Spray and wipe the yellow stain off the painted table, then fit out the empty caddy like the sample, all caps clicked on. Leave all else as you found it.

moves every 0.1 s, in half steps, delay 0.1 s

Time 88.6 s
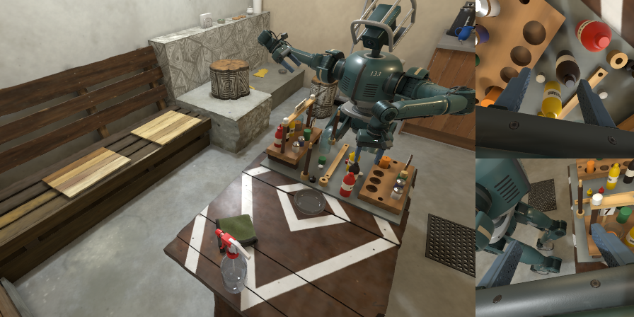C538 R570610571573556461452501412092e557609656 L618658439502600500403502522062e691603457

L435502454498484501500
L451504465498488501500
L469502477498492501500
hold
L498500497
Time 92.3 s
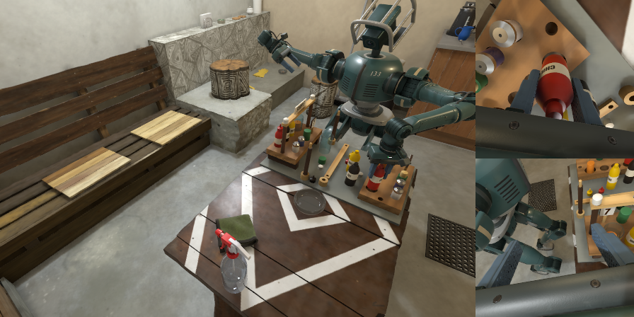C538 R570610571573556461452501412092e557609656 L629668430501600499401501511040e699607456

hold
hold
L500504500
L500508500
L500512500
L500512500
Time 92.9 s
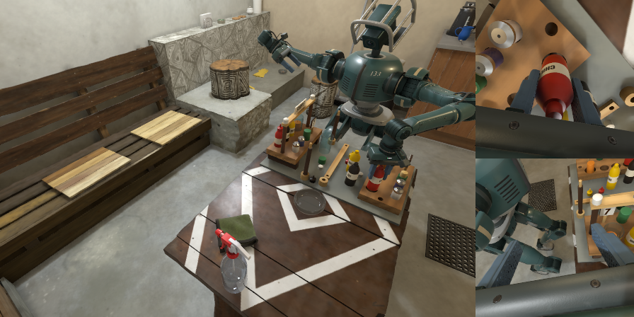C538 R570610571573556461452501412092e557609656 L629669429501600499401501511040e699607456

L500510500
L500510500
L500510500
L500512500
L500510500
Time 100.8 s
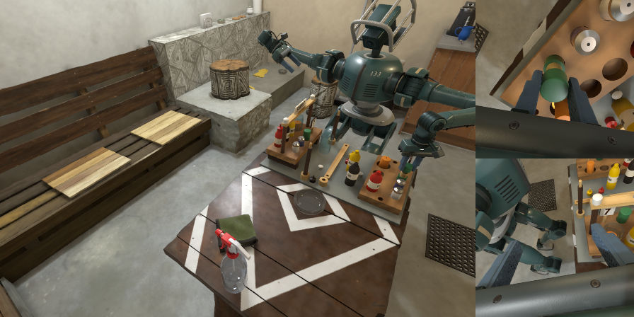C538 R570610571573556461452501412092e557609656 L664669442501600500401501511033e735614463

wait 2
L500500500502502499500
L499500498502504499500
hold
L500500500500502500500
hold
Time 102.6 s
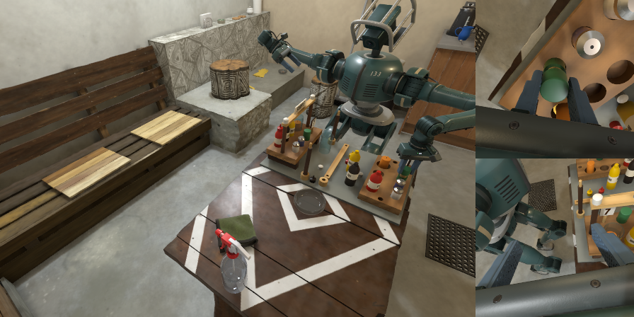C538 R570610571573556461452501412092e557609656 L664674442502600500401502513033e735615462

L500510500
L500512500
L500512500
L500512500
hold
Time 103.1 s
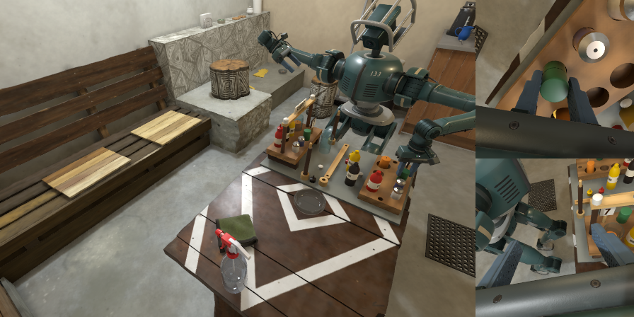C538 R570610571573556461452501412092e557609656 L664677442502600500401502513033e735616462

hold
L500502500500500500529
hold
hold
hold
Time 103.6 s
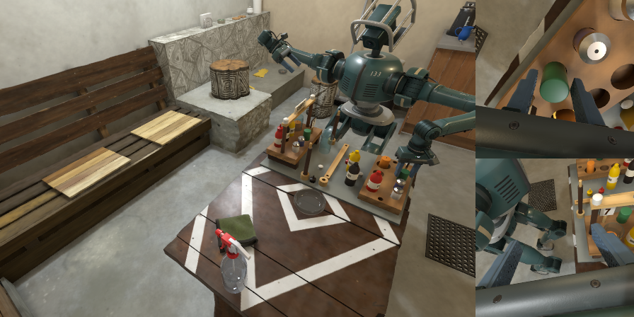C538 R570610571573556461452501412092e557609656 L664678442502600500401502513049e735616462

hold
hold
L500498500
L496474500
L488444500500502500500e492478498
L462428503500506500500
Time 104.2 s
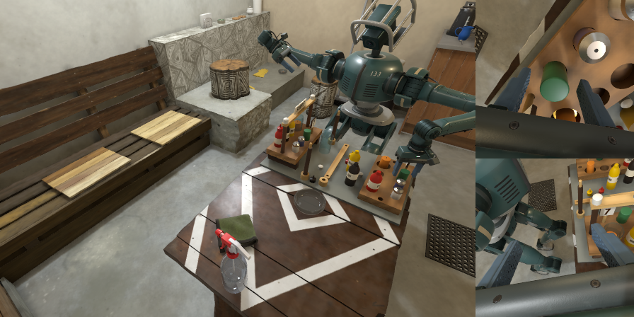C538 R570610571573556461452501412092e557609656 L664676442502600500401502513062e735616462

L432432505500512500500
L407452507500514500500
L396470508500514500500
L391480508500514500500
L390484506500514500500e396470493
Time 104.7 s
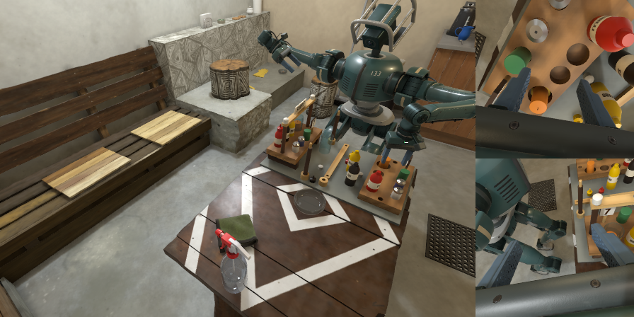C538 R570610571573556461452501412092e557609656 L645661443502600500403502523062e718606458

L393488507498514501500
L398492508499512503500
L416496506501510502500
L438498504500508500500
L463500502
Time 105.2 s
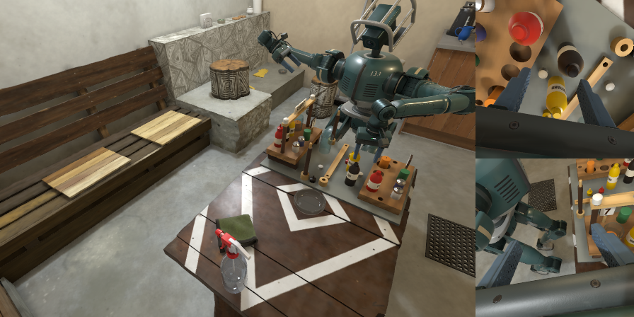C538 R570610571573556461452501412092e557609656 L619658445501600500406501534062e692602457

hold
hold
hold
L499526498
L499554498
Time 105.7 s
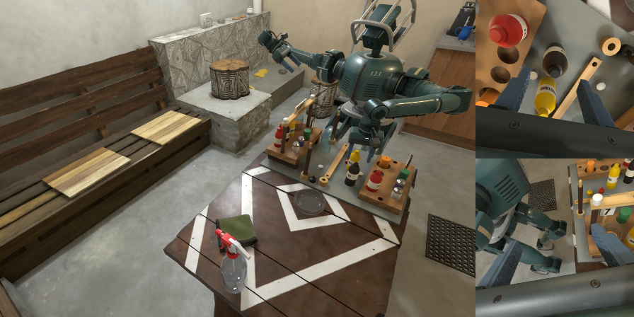C538 R570610571573556461452501412092e557609656 L614658445502600500407501535062e687602458

L501572497
L502568499
L500560500
L500548500e499514498
L500528500498500501500
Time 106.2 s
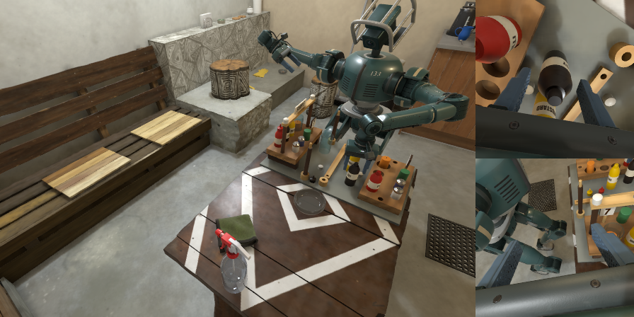C538 R570610571573556461452501412092e557609656 L614674445502600500407502536062e686609457

hold
hold
hold
L500500500500500500474
hold
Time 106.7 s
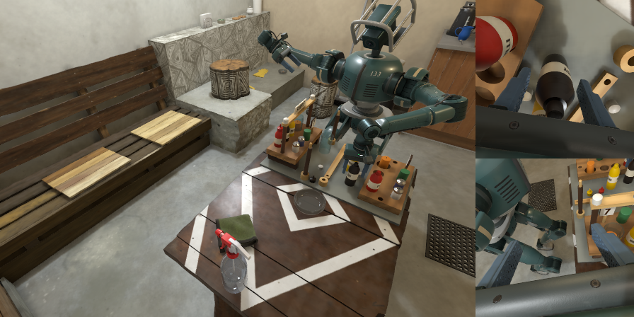C538 R570610571573556461452501412092e557609656 L614678445501600499407501536062e686609457

hold
hold
hold
hold
L500496500500500500494
L505474504
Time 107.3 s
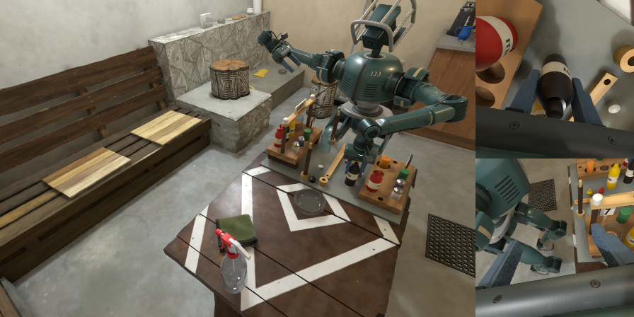C538 R570610571573556461452501412092e557609656 L614678445501600499407501536040e686609457

L512448507
L526430512
L545428514502500499500
L566448507
L579476494
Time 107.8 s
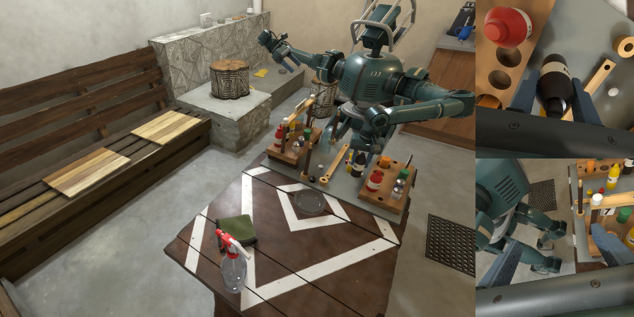C538 R570610571573556461452501412092e557609656 L620665447501600499407501536040e693604457

L578502476
L563518469e558508501
L539528472
L519528481
L506520491
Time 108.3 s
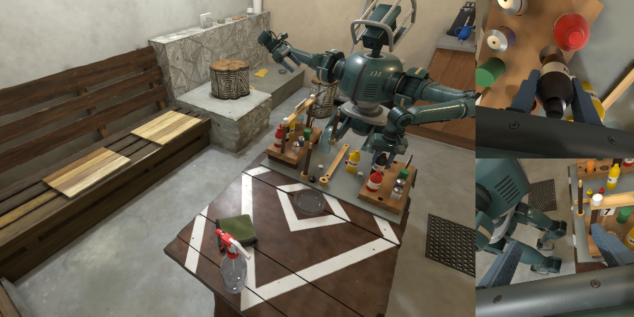C538 R570610571573556461452501412092e557609656 L637665442501600500407501536040e709606456

L501506497
hold
hold
L500502500
L500506500
L500510500
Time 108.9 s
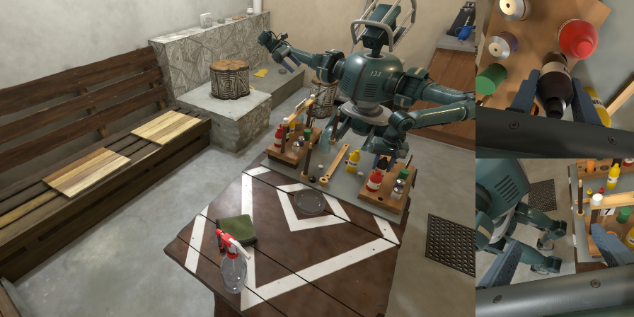C538 R570610571573556461452501412092e557609656 L637668441501600500407501536040e709607456

L500512500
L500512500
L500510500
L498510501
L498510501
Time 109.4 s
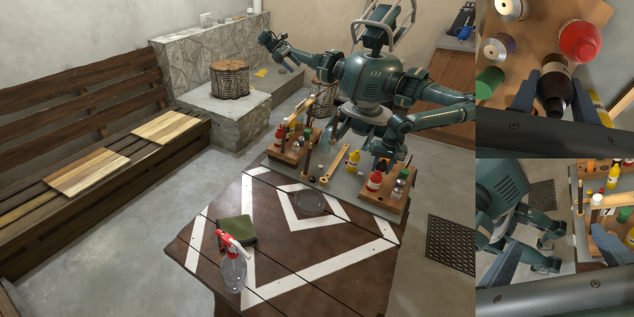C538 R570610571573556461452501412092e557609656 L637671441502600500407501536040e709608456

L500512500
L500512500
L500512500
L500510500
L500510500
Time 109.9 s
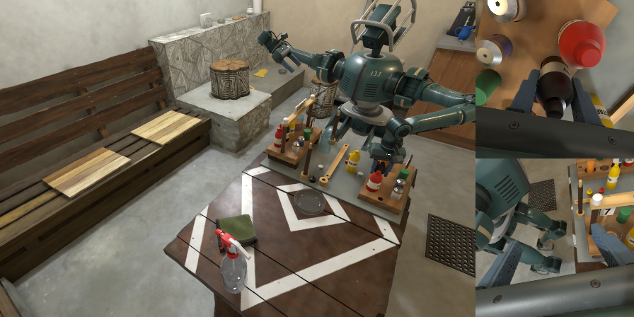C538 R570610571573556461452501412092e557609656 L637674441501600500407501536040e709609456

hold
hold
hold
L500502500500500500522
hold
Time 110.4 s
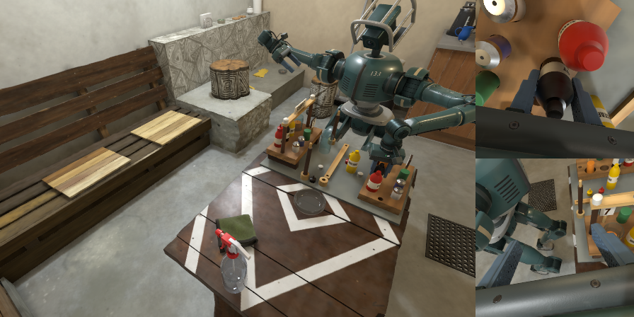C538 R570610571573556461452501412092e557609656 L637676441501600500407501536040e709610456

hold
hold
hold
hold
L500484500
L500456500
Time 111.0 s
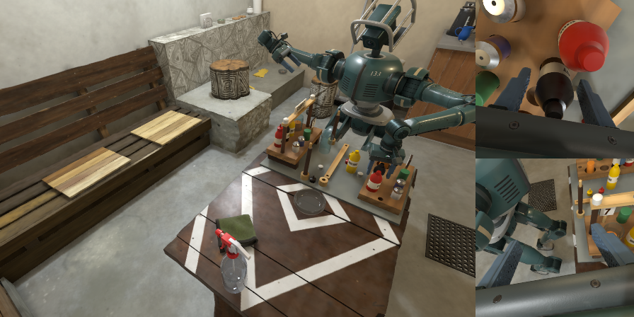C538 R570610571573556461452501412092e557609656 L637676441501600500407501536062e709610456

L496428505500502500500
L491412515500506500500
L478418533500512500500e484462508
L461442558500520500500
L451472576502524499500
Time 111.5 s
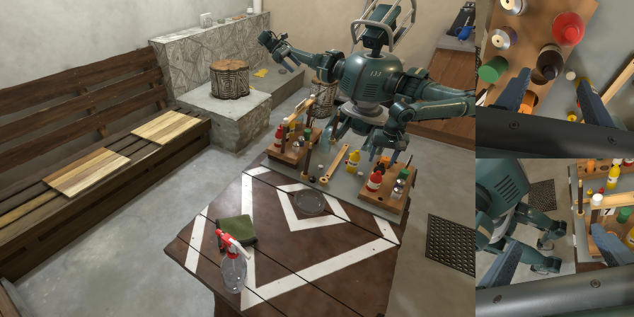C538 R570610571573556461452501412092e557609656 L635659444501600500408501540062e708604457

L447500581502524499500
L454516572500522500500
L465518556500518500500
L478510536501512502500
L489504516
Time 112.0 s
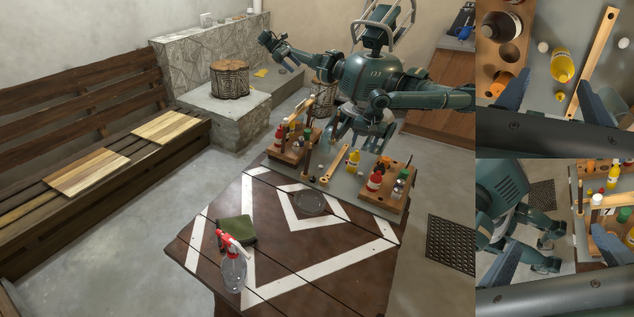C538 R570610571573556461452501412092e557609656 L623657463502600499418502557062e696601457

hold
hold
hold
L500530500e499504498
L499558498499498498500
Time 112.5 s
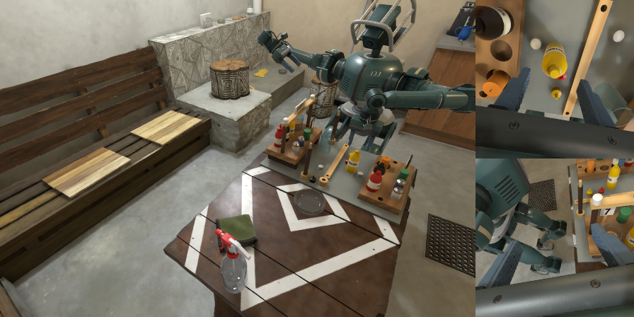C538 R570610571573556461452501412092e557609656 L621658465501600500419501559062e695601458

L500572500
L500568500
L500560500
L502550499
L500528500
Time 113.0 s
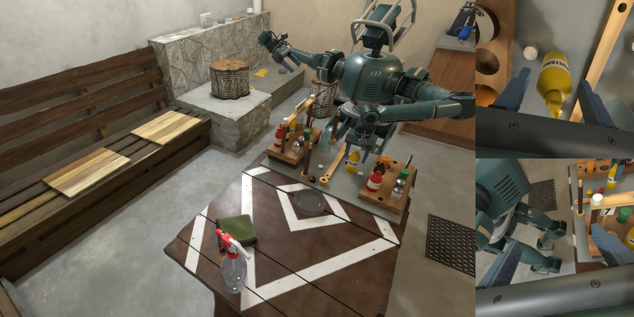C538 R570610571573556461452501412092e557609656 L622675465502600499419502558062e693606456

hold
hold
hold
L500500500500500500474
hold
hold
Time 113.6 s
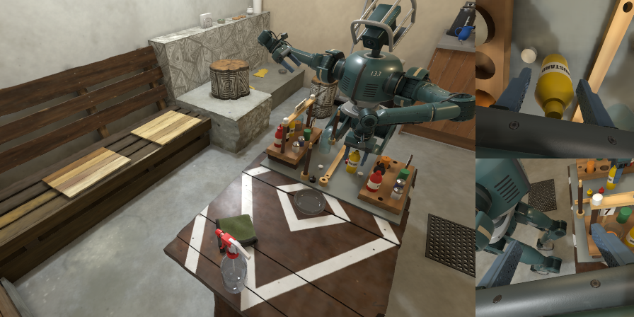C538 R570610571573556461452501412092e557609656 L621678465502600499419502558056e693608456

hold
hold
hold
L503486498500498500494
L508460495500496500500
L521436489500492500500
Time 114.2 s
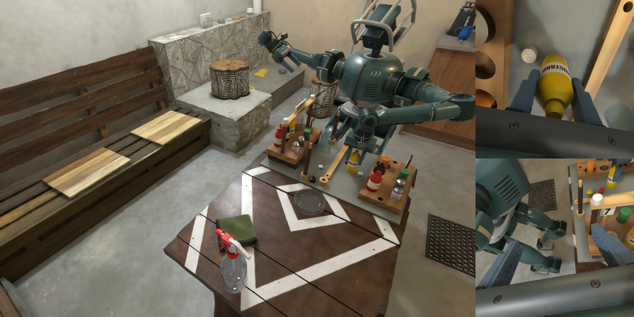C538 R570610571573556461452501412092e557609656 L622677464502600499419502558040e693608456

L540424484500484500500e548472505
L560438478500480500500e565478506
L580462477500480500500e587494506
L583492470500480500500e587512506
L571512462500480500500e571520507
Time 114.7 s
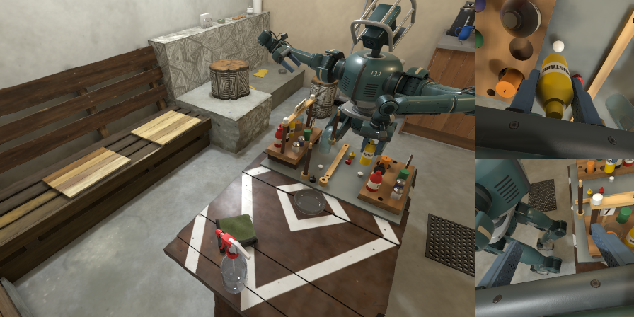C538 R570610571573556461452501412092e557609656 L634662460501600499412501547040e708603457

L546524461500484500500e548520505
L524530470500490500500
L510526482
L502514492
hold
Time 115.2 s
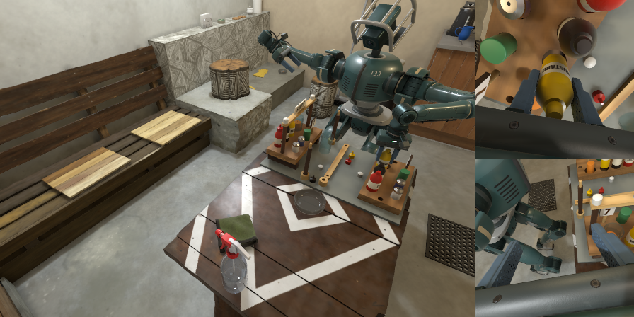C538 R570610571573556461452501412092e557609656 L645668452501600500407501536040e719608458

hold
hold
L498504501
L498508501
L501512502
L501512502
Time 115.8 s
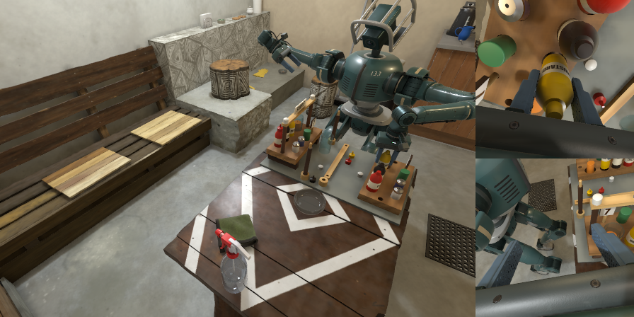C538 R570610571573556461452501412092e557609656 L645669452501600500407501536040e719608458

L500512500
L500510500
L500510500
L500510500
L500512500
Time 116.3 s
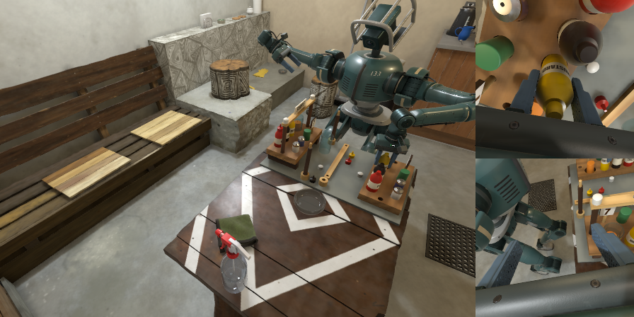C538 R570610571573556461452501412092e557609656 L645672452501600500407501536040e719609457

L500512500
L500512500
L500510500
L500508500
hold
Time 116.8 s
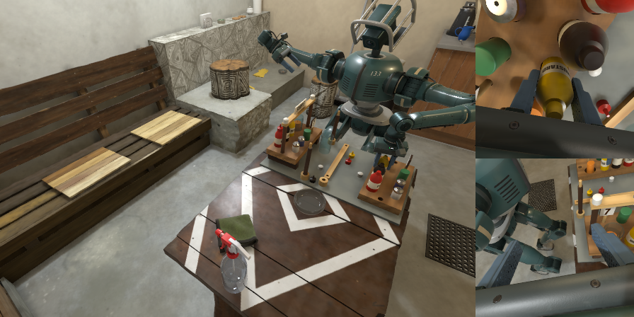C538 R570610571573556461452501412092e557609656 L645675452501600500407501536040e718610457

hold
L500500500500500500535
hold
hold
hold
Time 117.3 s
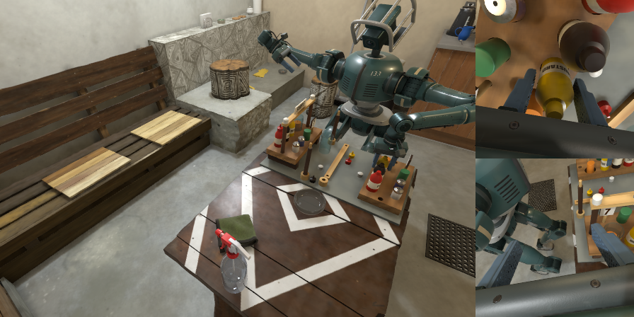C538 R570610571573556461452501412092e557609656 L645676452501600500407501536053e718611457

hold
hold
L500496500
L500470500
L498440501
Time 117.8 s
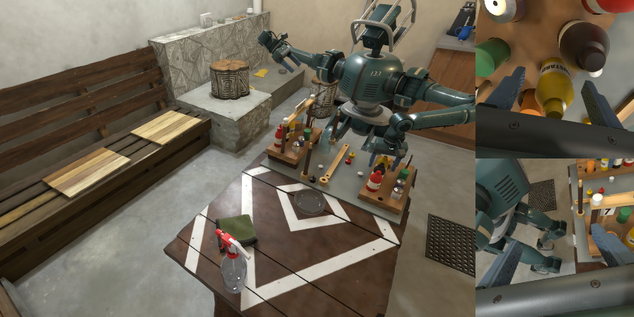C538 R570610571573556461452501412092e557609656 L645676452501600500407501536075e718610457

L493418507500506500500e499470506
L486416516500514500500e487462506
L474438531500524500500e475470502
L465466542500532500500e466480498
L459488548500536500500e456484498
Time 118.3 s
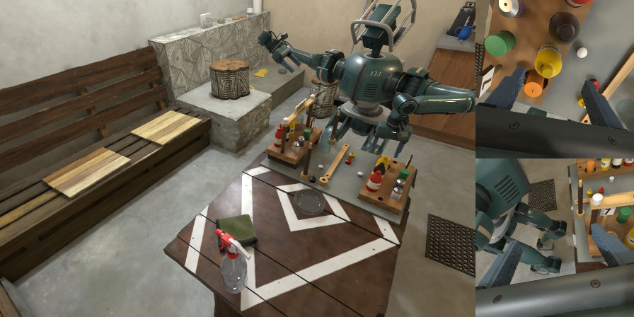C538 R570610571573556461452501412092e557609656 L642658455500600499410501544075e716604458

L456496550500536500500
L455500552500536500500
L455500552500536500500
L457500551500536500500
L457500551500536500500
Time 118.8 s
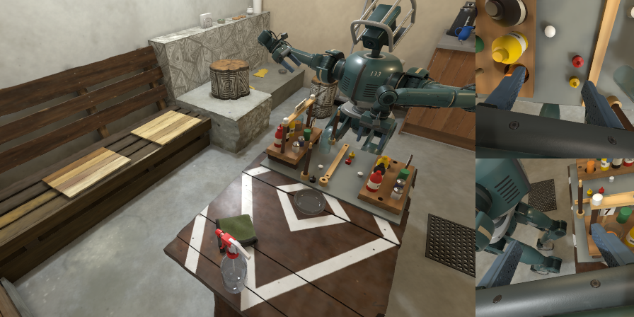C538 R570610571573556461452501412092e557609656 L631656468501600499430501571075e704600458

L457500551500536500500
L455500552500536500500e443488508
L456504550502536499500e444488510
L456504550500536500500
L456508550501538502500
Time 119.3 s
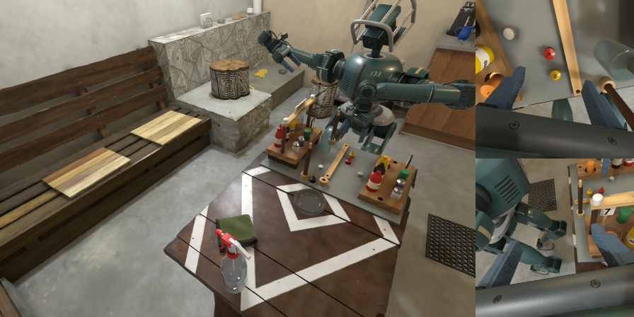C538 R570610571573556461452501412092e557609656 L619656482501600499457502590075e689598459

L459510550501538502500
L459516548500536500500
L457516549500536500500
L459518548500534500500e448502519
L463518543500532500500
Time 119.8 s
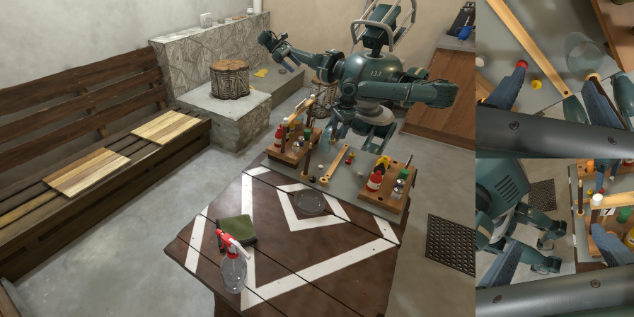C538 R570610571573556461452501412092e557609656 L608659495501600499490501599075e674599463

L471516533500526500500
L480512525501518502500
L489506512
L496502505500502500500
hold
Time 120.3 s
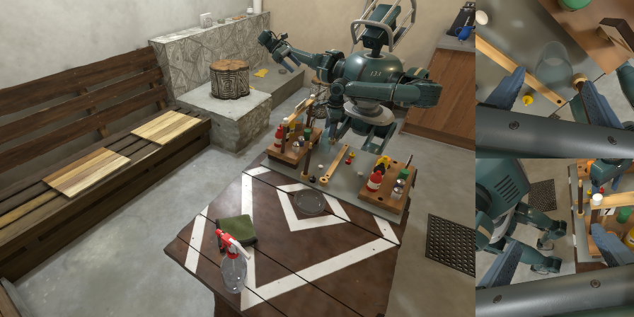C538 R570610571573556461452501412092e557609656 L601663503500600499510501600075e665600467

hold
L501518497
L502538496500502500500
L502550496
L501550497
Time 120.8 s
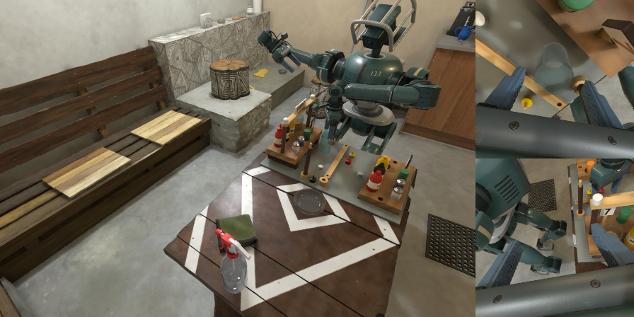C538 R570610571573556461452501412092e557609656 L601667502501600499510501599075e665602466

L500542500
L501532502
L500518500
L500506500
hold
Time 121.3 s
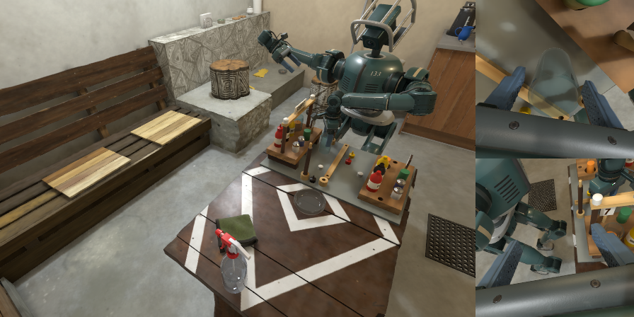C538 R570610571573556461452501412092e557609656 L601676502501600499511501599075e664607465

hold
L500500500500500500475
hold
hold
hold
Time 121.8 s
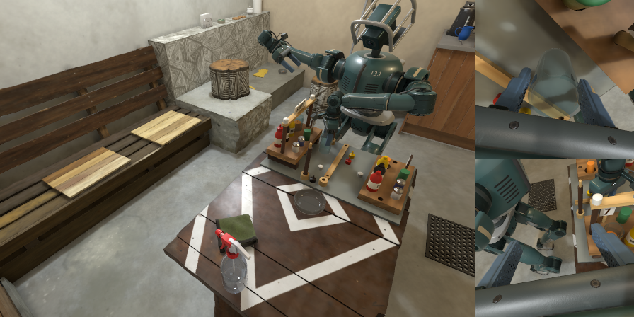C538 R570610571573556461452501412092e557609656 L601676502501600499511501599056e663607465

hold
hold
L507488496500498500494
L519466488500494500500
L538450474500488500500e550466485
L560448459500484500500
